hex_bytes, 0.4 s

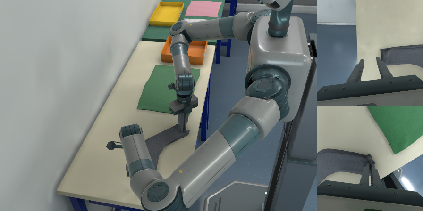R 44 1083 1111, -6 100 -4, 85 7 52, 7. L -142 1037 773, 0 100 0, 7 0 100, 48. Base. Camera 1949, -4 64 76, 100 6 0

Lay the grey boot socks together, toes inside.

7E97816EE7B28037D0F068008008008008008009FA800800800
